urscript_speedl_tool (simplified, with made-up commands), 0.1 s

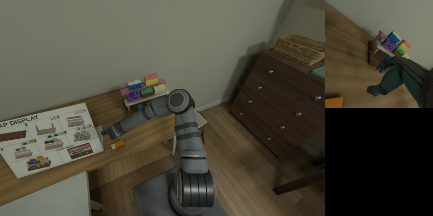R -212 673 450, -4 99 15, 11 -14 98, 49, tips 13 9 105, 20 70 105, 5 70 105. Base. Camera 734, 0 74 67, 100 0 0

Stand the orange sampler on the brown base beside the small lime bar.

speedl(in_tool([0.074, -0.088, 0.005, 0.04, -0.44, -0.56]), a=5)
rq_move(99)
set_thumb([0.000, 0.000, 0.000])
set_index([0.000, 0.000, 0.000])
set_middle([0.000, 0.000, 0.000])
set_base([0.000, 0.000, 0.00])
